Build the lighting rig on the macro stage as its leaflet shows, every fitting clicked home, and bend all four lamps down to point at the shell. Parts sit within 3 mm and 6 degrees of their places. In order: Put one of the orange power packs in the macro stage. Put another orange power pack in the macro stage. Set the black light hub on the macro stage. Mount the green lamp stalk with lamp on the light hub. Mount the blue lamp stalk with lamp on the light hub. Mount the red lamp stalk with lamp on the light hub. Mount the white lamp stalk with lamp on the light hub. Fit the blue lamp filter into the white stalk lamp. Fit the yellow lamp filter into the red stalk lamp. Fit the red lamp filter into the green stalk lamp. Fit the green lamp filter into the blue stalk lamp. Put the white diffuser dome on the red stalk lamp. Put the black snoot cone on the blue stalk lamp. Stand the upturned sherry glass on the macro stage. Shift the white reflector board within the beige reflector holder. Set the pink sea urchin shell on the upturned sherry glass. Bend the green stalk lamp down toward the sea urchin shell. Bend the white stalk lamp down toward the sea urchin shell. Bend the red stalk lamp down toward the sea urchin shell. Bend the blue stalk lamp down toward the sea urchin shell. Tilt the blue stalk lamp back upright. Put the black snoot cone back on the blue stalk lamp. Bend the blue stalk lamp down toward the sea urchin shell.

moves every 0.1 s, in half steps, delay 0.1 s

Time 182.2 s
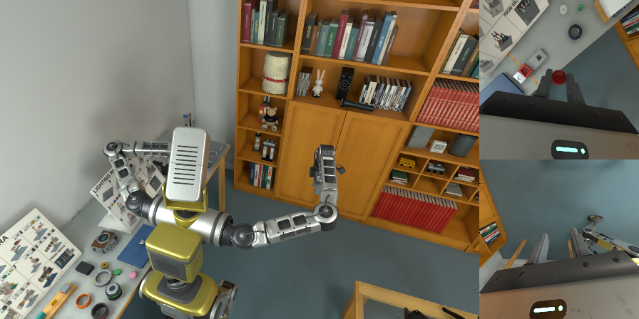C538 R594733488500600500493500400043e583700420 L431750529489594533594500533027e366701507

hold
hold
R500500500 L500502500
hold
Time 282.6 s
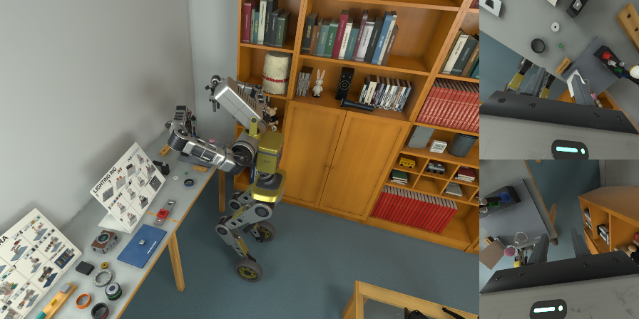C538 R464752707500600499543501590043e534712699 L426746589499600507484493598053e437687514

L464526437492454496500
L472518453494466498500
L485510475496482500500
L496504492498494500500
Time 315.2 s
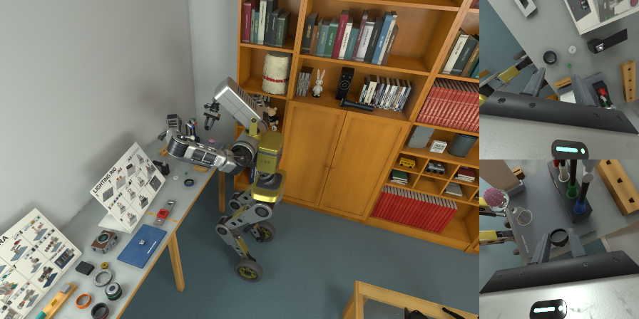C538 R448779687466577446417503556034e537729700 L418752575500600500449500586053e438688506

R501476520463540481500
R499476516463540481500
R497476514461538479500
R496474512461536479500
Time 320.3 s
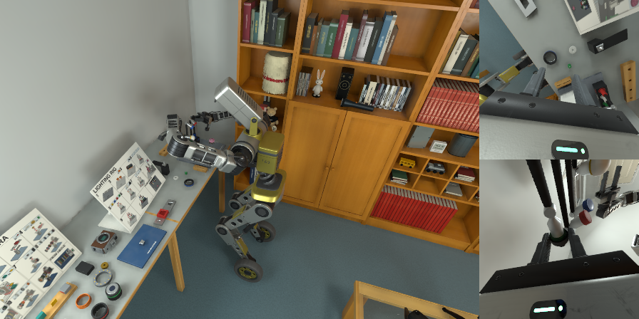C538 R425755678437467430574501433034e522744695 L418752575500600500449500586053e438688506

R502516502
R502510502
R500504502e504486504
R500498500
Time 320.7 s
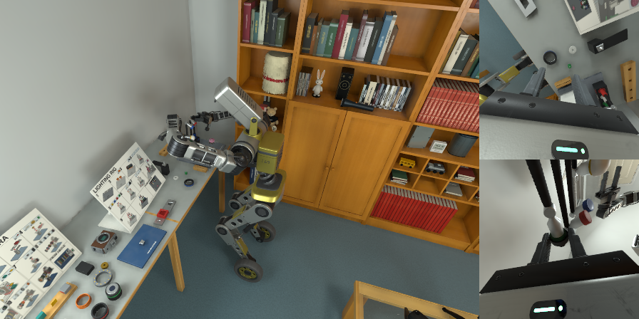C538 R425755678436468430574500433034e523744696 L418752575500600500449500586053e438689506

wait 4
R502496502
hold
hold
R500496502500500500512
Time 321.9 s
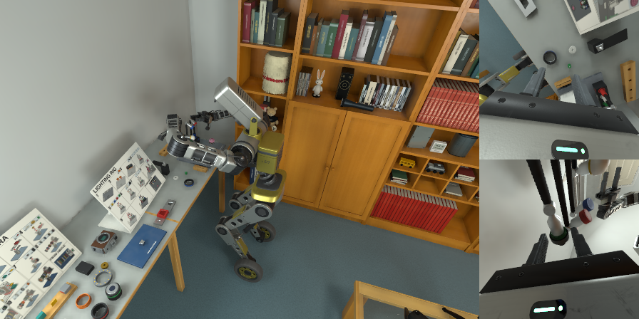C538 R426755679436470430574500432046e523742696 L418752575500600500449500586053e438688506

R498518498515500485500
R498524498521500481500
R498528498525500477500
R498524498523500479500
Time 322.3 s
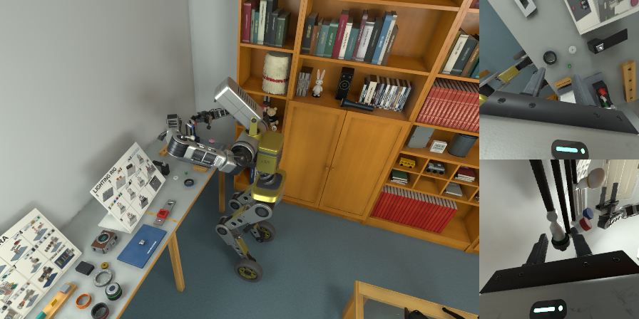C538 R425759678433485427574500433046e525739697 L418752575500600500449500586053e438688506

R498518498519500483500
hold
hold
hold
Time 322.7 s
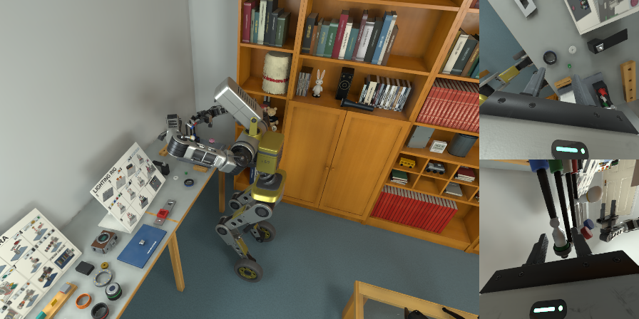C538 R425762678433500426574500433046e526736698 L418752575500600500449500586053e438688506

hold
hold
R500502498
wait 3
R506502494508500508488
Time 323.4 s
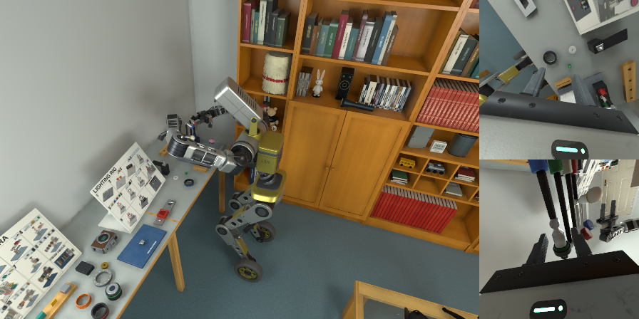C538 R425762678433500426574500433046e526736698 L418752575500600500449500586053e438688506

R512504490519500519500
R514504489527500529500
R512506490533500537500
R510508492538500543500
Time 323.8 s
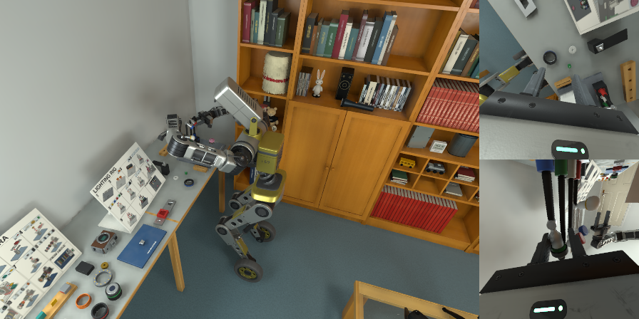C538 R427763676432500426572522434034e528736698 L418752575500600500449500586053e438688506

R510510492540500543500
R508510492540500543500
R508510494540500543500
R508512494540500543500
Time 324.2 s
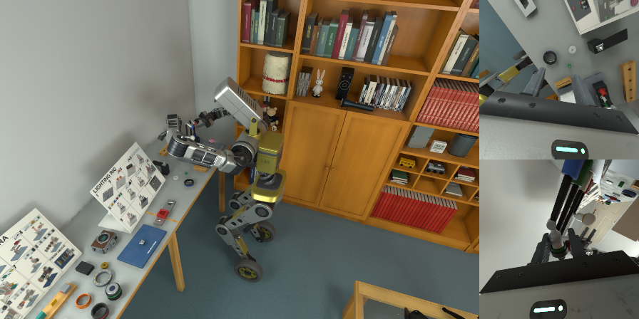C538 R429765674432500426558561446034e531738698 L418752575500600500449500586053e438688506

R506514496542500543500
R504514496542500544500
R504514496540498545500e498506498
R502514498540498543500
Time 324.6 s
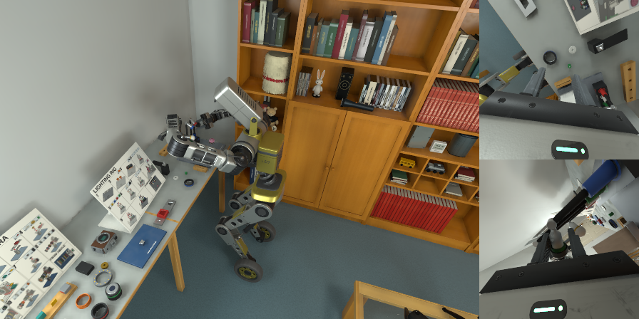C538 R430768673432500426533589469034e532740698 L418752575500600500449500586053e438688506

R500514500540500543500
R500516500540500543500
R498516502538500543500
R498512502531500535500
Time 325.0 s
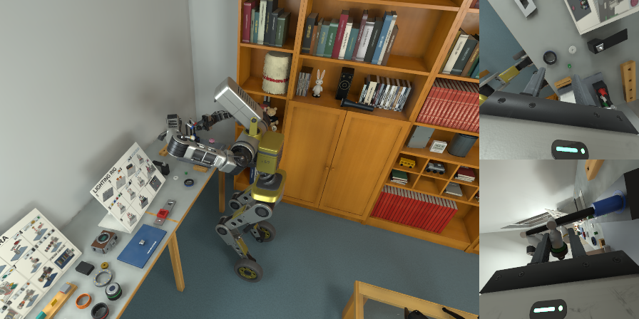C538 R430771673433500426503600498034e532742697 L418752575500600500449500586053e438688506

R498510502523500525500
R498504500513500516500
R500502500
hold
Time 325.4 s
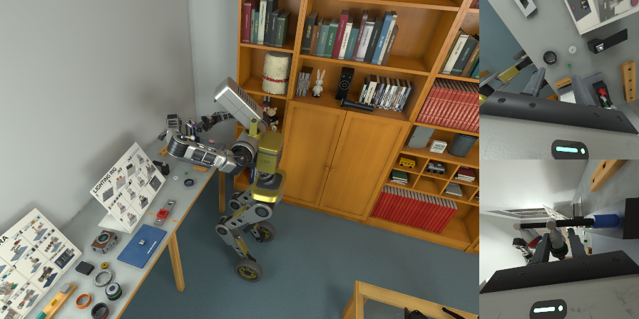C538 R430772673433499426486598512034e531745697 L418752575500600500449500586053e438688506

hold
R508494510500502498512
R519490519
R531488531500500500500
R537490539
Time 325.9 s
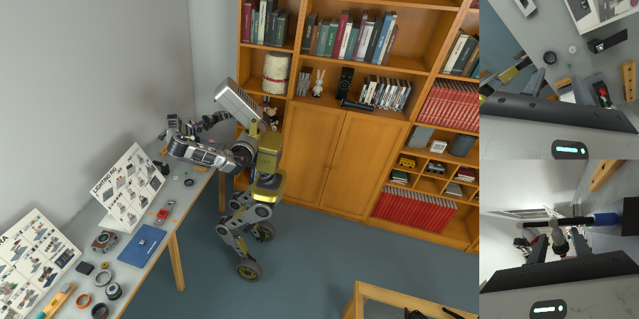C538 R432771675432500427487598512046e533743697 L418752575500600500449500586053e438688506

R544478550
R550466554
R552458558
R550458556
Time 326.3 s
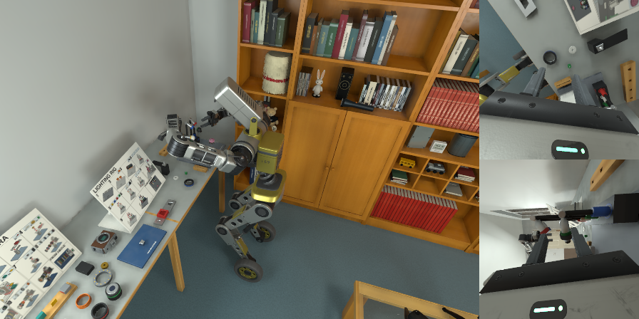C538 R441767685432500426487598512046e539740698 L418752575500600500449500586053e438688506

R542464548
R533474535
R519486519
hold
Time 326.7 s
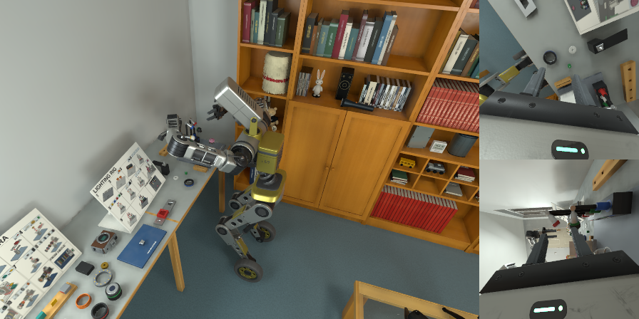C538 R450759695432500426487598512046e545735699 L418752575500600500449500586053e438688506

hold
hold
R500500500
hold
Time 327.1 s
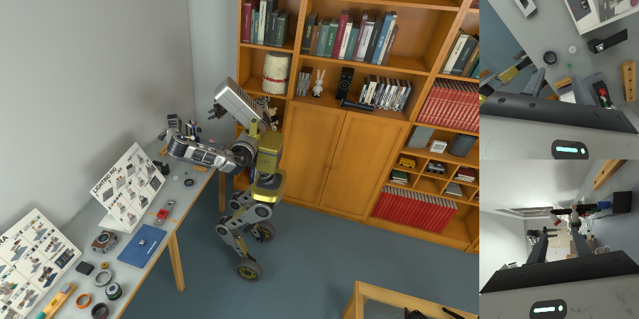C538 R451759696433500426487598512046e545735699 L418752575500600500449500586053e438688506

hold
hold
hold
hold
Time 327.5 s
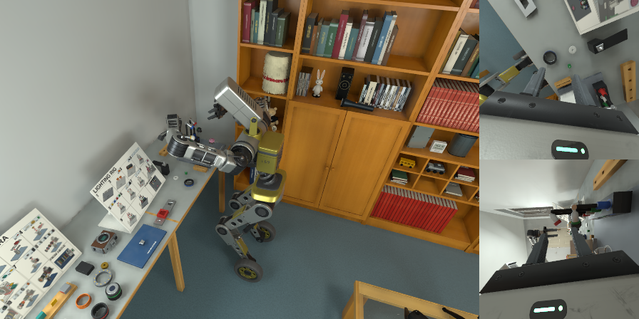C538 R451759696433500426487598512046e545735699 L418752575500600500449500586053e438688506

done
